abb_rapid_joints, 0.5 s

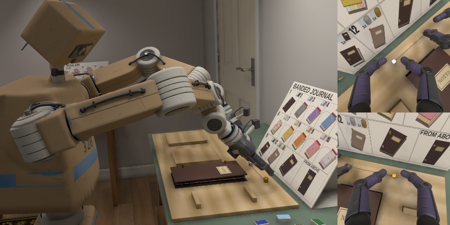R joints 111 5 -114 77 -53 -17 -117, 616 -76 52, 66 11 -75, 17 -99 0, 31, tips 0 -24 146, 0 24 147. L joints 117 5 -130 67 -30 16 -143, 617 60 53, 43 -36 -83, -64 -77 0, 31, tips 0 24 146, 0 -24 147. Torso joints 336. Base. Camera 242 -1039 465, 10 97 -22, 99 -12 -6
T_ROB_R: MoveAbsJ [111.4,5.3,-113.5,77.2,-53.0,-16.9,-117.3], vmax, fine, tool0;
T_ROB_R: g_MoveTo 31.4;
T_ROB_R: Set_thumb [0.0,-24.3,146.1];
T_ROB_R: Set_index [0.0,23.7,146.5];
T_ROB_L: MoveAbsJ [116.8,5.2,-130.0,67.2,-29.6,16.4,-142.8], vmax, fine, tool0;
T_ROB_L: g_MoveTo 31.4;
T_ROB_L: Set_thumb [0.0,24.1,145.7];
T_ROB_L: Set_index [0.0,-23.9,146.7];
Set_torso [336.2];
Set_base [0.0,0.0,0.0];

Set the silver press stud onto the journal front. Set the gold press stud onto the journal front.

T_ROB_R: MoveAbsJ [111.5,5.9,-113.6,78.0,-52.8,-17.2,-117.3], vmax, fine, tool0;
T_ROB_R: g_MoveTo 31.7;
T_ROB_R: Set_thumb [0.0,-24.1,146.4];
T_ROB_R: Set_index [0.0,24.1,146.6];
T_ROB_L: MoveAbsJ [116.8,4.9,-130.0,66.9,-29.7,16.5,-142.7], vmax, fine, tool0;
T_ROB_L: g_MoveTo 31.5;
T_ROB_L: Set_index [0.0,-23.8,146.9];
